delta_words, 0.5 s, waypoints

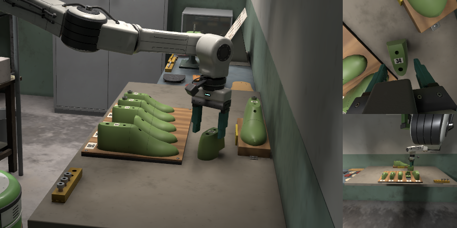R 128 489 1390, 0 100 0, 85 0 -52, 66. Base. Camera 566, 2 31 95, 100 -5 0

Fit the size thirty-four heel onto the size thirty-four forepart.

R down 40 near 1 tipaway 0 close 29 B500500500
